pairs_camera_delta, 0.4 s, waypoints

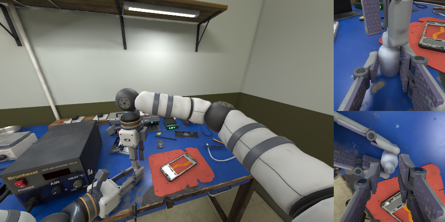R -112 181 412, 0 93 38, 11 -38 92, 26. L -119 230 421, 52 -10 85, 84 21 -49, 29. Camera 1159, 0 -93 -38

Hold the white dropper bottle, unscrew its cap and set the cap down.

R: position x=+0 y=+0 z=+0 rotation rx=+0.0 ry=+29.8 rz=+12.3 | L: position x=+0 y=+0 z=+0 rotation rx=+0.0 ry=-0.2 rz=+0.0 grip=-6
